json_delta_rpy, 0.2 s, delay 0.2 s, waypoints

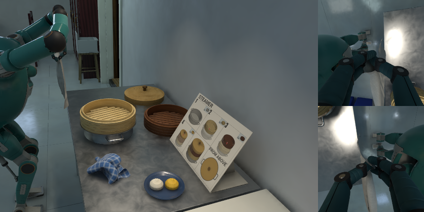R 313 -120 355, -17 1 -99, -99 1 17, 0, tips 0 -5 146, 12 2 146, -12 5 148. L 314 152 353, -17 0 -98, 97 -15 -17, 0, tips 0 4 144, 12 2 145, -12 0 146. Base. Camera 303 -1674 764, 35 84 -42, 93 -36 6

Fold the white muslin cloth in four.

{"right": {"position": {"x": 0.0, "y": 0.0, "z": -15.0}, "rotation": {"roll": -0.2, "pitch": 0.0, "yaw": -0.1}, "thumb": {"thumb_x": 0.0, "thumb_y": 28.8, "thumb_z": -18.6}, "index": {"index_x": 0.0, "index_y": -18.4, "index_z": -10.9}, "middle": {"middle_x": 0.0, "middle_y": -24.7, "middle_z": -13.6}}, "left": {"position": {"x": 0.0, "y": 0.0, "z": -15.0}, "grip": 0.01, "thumb": {"thumb_x": 0.0, "thumb_y": -24.0, "thumb_z": -15.4}, "index": {"index_x": 0.0, "index_y": 18.2, "index_z": -10.7}, "middle": {"middle_x": 0.0, "middle_y": 20.1, "middle_z": -11.8}}, "base": {"forward": 0.7, "left": 0.3, "turn_left": 0.0}}
